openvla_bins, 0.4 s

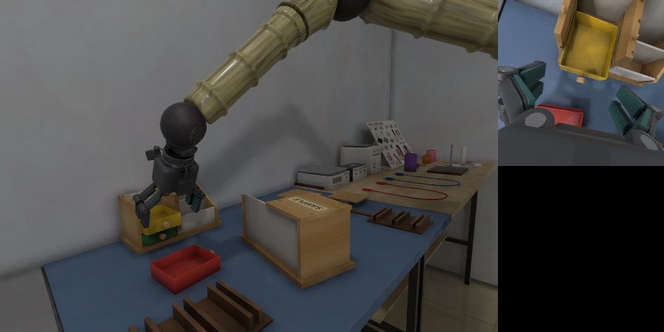R -190 110 630, -28 82 50, 74 -15 66, 112. Base. Camera 306, -5 -99 -16

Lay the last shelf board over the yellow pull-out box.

133 72 122 128 128 128 254 128 128 128
